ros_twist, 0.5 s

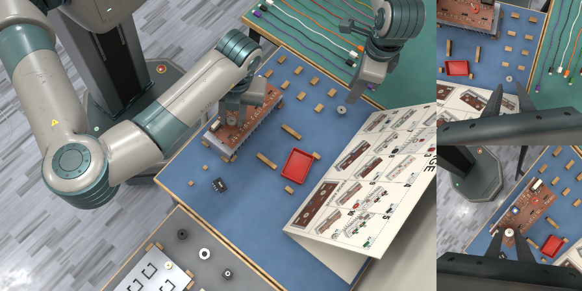R 520 -60 96, 0 0 -100, 85 53 -1, 31. L 707 188 112, -1 0 -100, -35 94 0, 36. Base. Camera 767 -409 920, -25 31 -92, 76 65 0

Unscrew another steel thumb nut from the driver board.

right_twist: {linear: {x: 0.000, y: -0.001, z: -0.002}, angular: {x: 0.00, y: 0.00, z: -0.09}}
right_gripper: {position: 0.000}
left_twist: {linear: {x: 0.000, y: 0.000, z: 0.000}, angular: {x: 0.00, y: 0.00, z: 0.00}}
left_gripper: {position: 0.036}
cmd_vel: {linear: {x: 0.000, y: 0.000}, angular: {z: 0.000}}
